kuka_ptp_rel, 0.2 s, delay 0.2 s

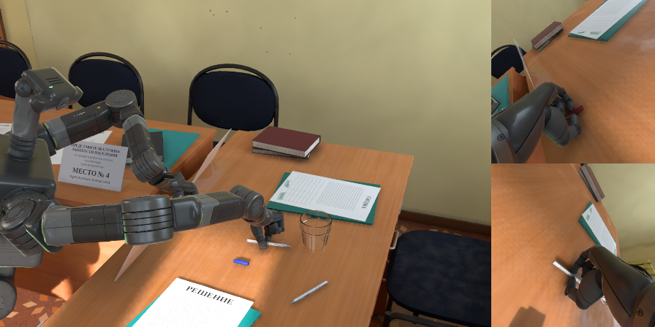R joints -45 135 48 84 -65 32 153, 680 -263 -3, 17 -15 -97, 65 76 0, 1, tips 19 35 106, 19 56 107, 6 45 63, -10 43 56, -22 42 51. L joints 120 11 -102 107 64 -94 129, 533 -16 -5, 6 -12 -99, -87 -49 0, 3, tips 18 -33 106, 19 -57 108, 6 -45 63, -10 -43 56, -22 -42 51. Torso joints 90. Camera 161 -1347 865, 35 82 -46, 92 -40 -1

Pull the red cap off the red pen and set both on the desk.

R: GRIP(19.4)
R: SET_thumb({thumb_x -1.0, thumb_y -1.8, thumb_z 0.2})
R: SET_index({index_x -1.0, index_y 3.2, index_z -0.5})
R: SET_middle({middle_x 0.0, middle_y -0.4, middle_z 3.4})
R: SET_ring({ring_x 0.1, ring_y -1.0, ring_z 3.5})
R: SET_little({little_x -0.2, little_y -1.2, little_z 2.9})
L: GRIP(18.7)
L: SET_thumb({thumb_x -0.3, thumb_y 1.1, thumb_z 0.1})
L: SET_index({index_x -1.0, index_y 0.5, index_z 0.0})
L: SET_middle({middle_x 0.0, middle_y 0.1, middle_z 3.2})
L: SET_ring({ring_x 0.1, ring_y 1.1, ring_z 4.4})
L: SET_little({little_x 0.9, little_y 1.3, little_z 3.7})
